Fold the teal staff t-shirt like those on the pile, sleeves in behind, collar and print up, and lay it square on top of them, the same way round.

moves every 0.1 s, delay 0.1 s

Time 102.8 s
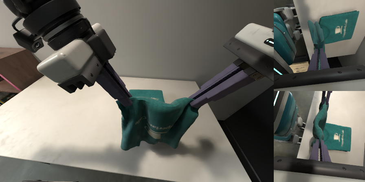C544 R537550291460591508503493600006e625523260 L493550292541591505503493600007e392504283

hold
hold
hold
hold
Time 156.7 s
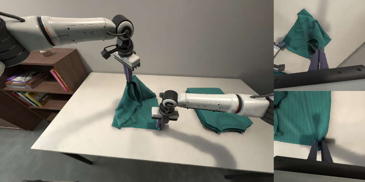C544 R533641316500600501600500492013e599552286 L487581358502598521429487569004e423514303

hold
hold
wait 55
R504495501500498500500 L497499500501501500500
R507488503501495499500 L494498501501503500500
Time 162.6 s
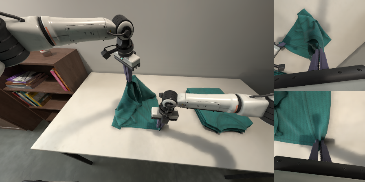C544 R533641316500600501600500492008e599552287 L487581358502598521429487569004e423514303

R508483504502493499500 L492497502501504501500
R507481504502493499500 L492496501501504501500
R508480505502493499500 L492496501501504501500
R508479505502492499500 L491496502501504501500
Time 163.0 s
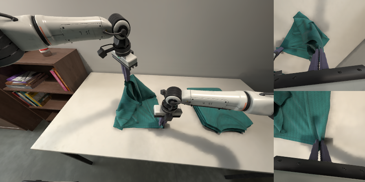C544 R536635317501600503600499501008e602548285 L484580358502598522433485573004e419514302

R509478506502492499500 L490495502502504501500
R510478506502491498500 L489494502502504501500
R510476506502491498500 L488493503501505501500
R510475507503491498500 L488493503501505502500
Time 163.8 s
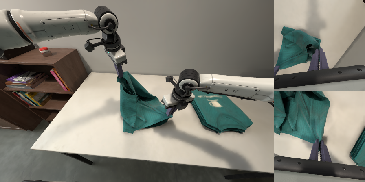C544 R545614323502599512596494528008e609537281 L474575360502596526444479580004e411512299

R512471510503489498500e508485492 L484490504502505502500
R513471510503489498500e508483491 L484489504502506502500
R513470511503488498500 L484489504502506502500
R513470512503488498500 L483489505502506502500
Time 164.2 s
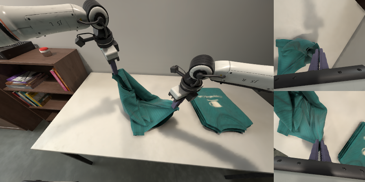C544 R550601327503598517590490543007e613530277 L467571362502596529452475584004e406511297

R514469512503489497500 L482488506503507502500
R516469513504489496500 L481487506503507502500
R515468514504489496500 L479485506503507502500
R517468514504489496500 L477483506504506503500
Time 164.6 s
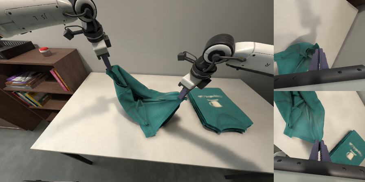C544 R557587333503597523580484558007e616525273 L459565365503595532461471588004e401511294

R518467515505488495500 L476482507504506503500
R518468516505488495500 L476481507504507503500
R517468517504489495500 L476481508503507503500
R517468517504489495500 L476481508503507503500e491494491
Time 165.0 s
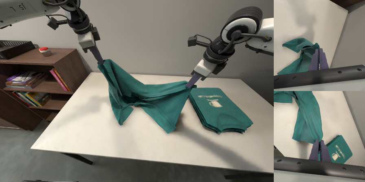C544 R564573340504595530567474570007e617521271 L449557367502593538472464589004e395510290

R516468517504489496500 L477480509504507503500
R516469517504489496500 L478479508504507503500
R514471517505489495500 L480479508504506502500
R512472517505489495500 L483480509504506502500
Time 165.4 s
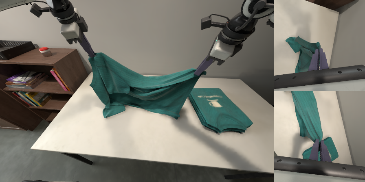C544 R572559347505593537552467578007e617518269 L438549371503591542483459590004e392508286

R510472517504489496500 L485481509504506503500
R509473517504490496500 L488481509504506503500
R507475517505492496500e495489501 L490482509504505502500
R506475516506494496500 L492483509504503502500
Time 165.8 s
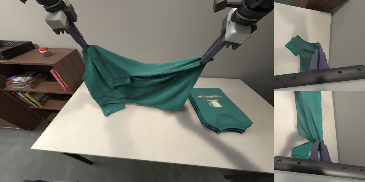C544 R576547355504590543536459584007e615514270 L432540375504588547493454588004e391507284

R505477515505495496500 L493484510505502501500
R505478516505496496500 L493484510505502501500
R505479516505496496500 L493484510505502501500
R504480515505496496500 L494484510504503501500
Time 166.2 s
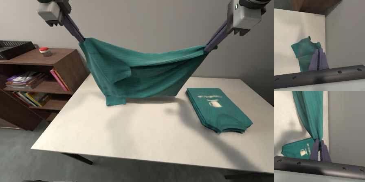C544 R579537362505586550527451583007e612510271 L428533379504585552497448585004e391506284

R505481514505496497500 L495485511504502501500
R504482514504496497500 L496486511504502501500
R504483513504497497500 L497486510504502502500
R503484512504497497500 L496486510504502501500
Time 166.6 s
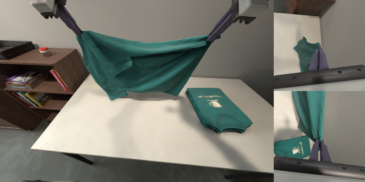C544 R580528368506583556519444581007e609508273 L426527384505582557501443582004e393504285

R502484512504496497500 L497487510504502501500
R502485512504497497500 L498488510504501501500
R502487511503497498500 L499489509504501501500
R502489510503497498500 L499490508503501501500
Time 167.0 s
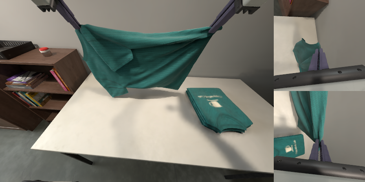C544 R581522374506579561512439578007e606505275 L425521388505579561504439579004e395503286

R502489509503497498500 L500490508503501501500
R501490509503498498500 L501491507502501501500
L500495504501501501500
R501498501501500499500
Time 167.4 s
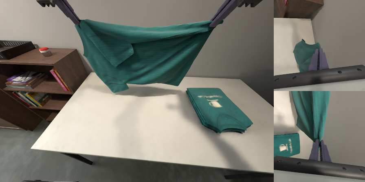C544 R582517378505577564507436577007e604504276 L425517392505577564506436577004e398502287

L499499500501500500500
R500500500
hold
hold
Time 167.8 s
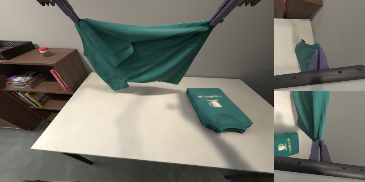C544 R582516378506576564507435576007e604504276 L425516392505576564507436576004e398502287

hold
hold
L500500500
hold
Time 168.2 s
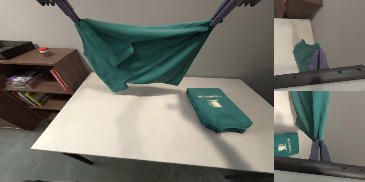C544 R582517378506576564507435576007e604504276 L425516392505576564507436576004e398502287

hold
hold
hold
hold
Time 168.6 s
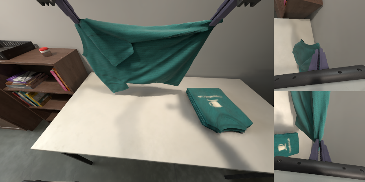C544 R582517378506576564507435576007e604504276 L425517392505576564507436576004e398502287

hold
hold
hold
hold
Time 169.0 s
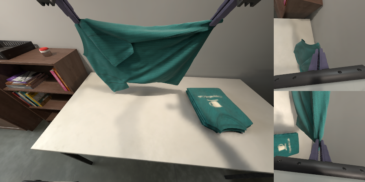C544 R582517378506576564507435576007e604504276 L425517392505576564507436576004e398502287

hold
hold
hold
hold
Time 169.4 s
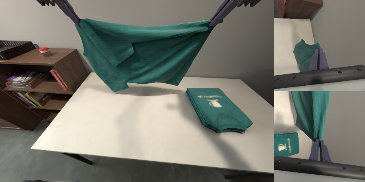C544 R582517378506576564507435576007e604504276 L425517392505576564507436576004e398502287

hold
hold
hold
R502498513502500500500 L501498513502500500500
R503496526505500500500 L502496526505500499500
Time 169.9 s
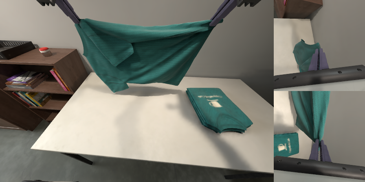C544 R582516379506576565507435576007e604504276 L425516393505576565507435576004e398502287

R504498531506500499500 L502497531506500500500
R504498529507500499500 L501497530507500500500
R503496525508500499500 L501497526508500500500
R503497522508500499500 L501497522509500499500
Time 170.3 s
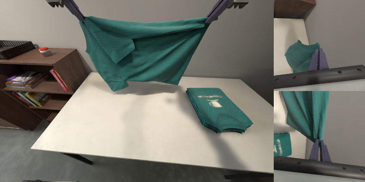C544 R583515392506570571506428570007e598505280 L426515405506571570506429570004e406502292

R502498516508500499500 L501499517509500499500
R501500510507500499500 L500500511507500500500
R501507501502500500500 L500506502502500500500
R501515494497500500500 L499515495497500500500
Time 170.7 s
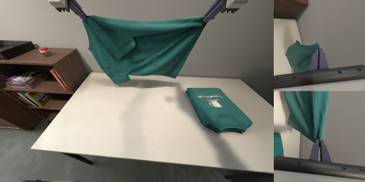C544 R584515398507563578505422562007e599507282 L426515412507563577506422563004e406505294

R499525489494500500500 L498526490494500501500
R498533485493500501500 L498533486493500501500
R499536480493500501500 L498535482493500500500
R499535477492500500500 L499535479492500500500e483506492
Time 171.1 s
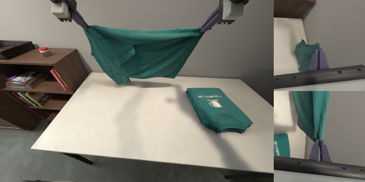C544 R584527392506569572506428569007e603510280 L425527407506569572506428569004e401508292

R498536473491500501500 L498536474491500501500
R497538470491500501500 L497537470491500501500
R497539467491500501500e516508488 L496539467490500501500
R497539465490500501500 L496539466490500500500
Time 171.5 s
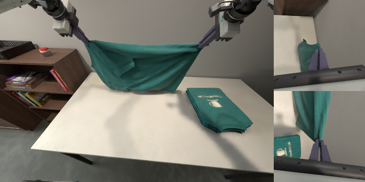C544 R583544380506577563507437577007e611516276 L425544395505578563507437577004e392512288

R497539463491500501500 L496539465491500500500
R497540462492500501500 L496540464492500501500
R497541462492500501495 L497541463492500501500
R497541462491500501500 L497541462492500501500
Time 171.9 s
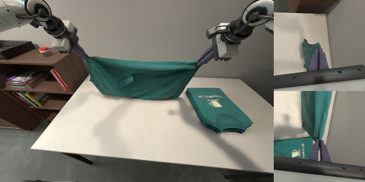C544 R581561364505585553507447584007e618521269 L423561380504585553507447584004e383517282

R496541461491500501500 L496541462491500500500
R496540461492500501500 L496541462491500500500e486510485
R497539461492500500500 L496539462492501501500e487507484
R497538462492500500500 L496537463493501501500e488510485
